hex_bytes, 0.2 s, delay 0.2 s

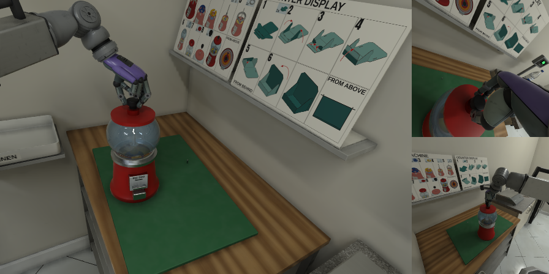R -167 319 691, 0 100 1, 100 0 -1, 26, tips 14 25 122, 25 66 123, 6 66 123, -8 28 65, -17 31 57. Base. Camera 646, 6 51 86, 99 -12 0

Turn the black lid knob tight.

8067FC8027FD80AB18E05800800800800800800800800800800800800800800800800800800
